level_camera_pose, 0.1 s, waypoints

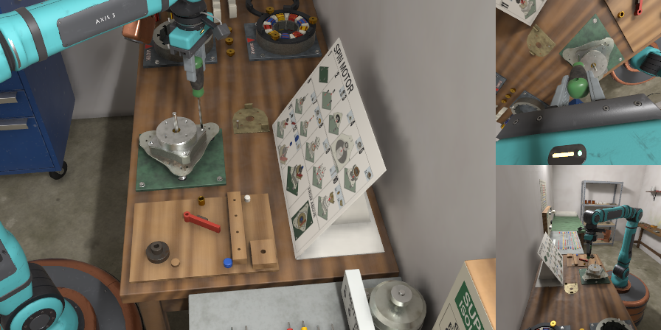R -126 753 1006, 0 100 0, -42 0 -91, 31. Camera 1801, -1 73 69, 100 1 0
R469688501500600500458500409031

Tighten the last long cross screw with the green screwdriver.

R469689502500600500452500412022
